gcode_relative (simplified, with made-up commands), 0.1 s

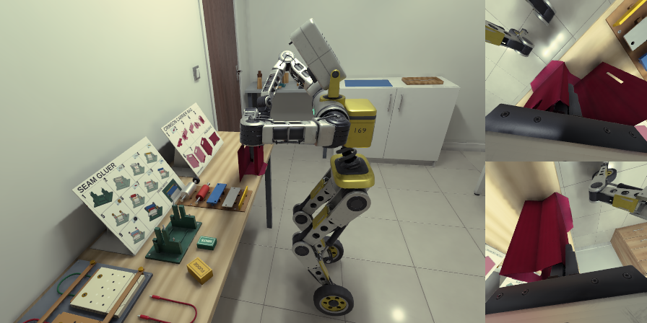R 355 -64 135, 5 50 -86, -100 8 -1, 1. L 388 13 104, 1 1 -100, 89 46 1, 0. Base. Camera 194 1159 707, 19 -86 -48, -98 -17 -7

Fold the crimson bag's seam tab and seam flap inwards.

T1 G91 G1 X0.0 Y0.0 Z0.0 A0.0 B0.0 C0.0 S0.4
T2 G91 G1 X0.5 Y4.3 Z0.0 A-0.2 B-0.1 C0.7 S0.2
